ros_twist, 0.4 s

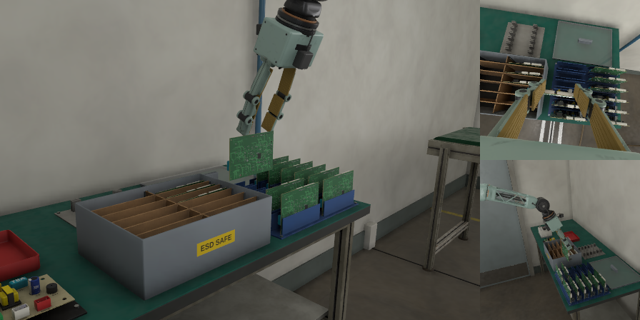R 1135 14 1002, 41 -1 -91, 0 -100 1, 74. Base. Camera 464 761 1160, 68 -70 -24, -71 -70 2

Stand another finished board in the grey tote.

twist: {linear: {x: -0.019, y: 0.221, z: -0.001}, angular: {x: 0.00, y: -0.03, z: 0.02}}
gripper: {position: 0.066}
cmd_vel: {linear: {x: 0.000, y: 0.000}, angular: {z: 0.000}}
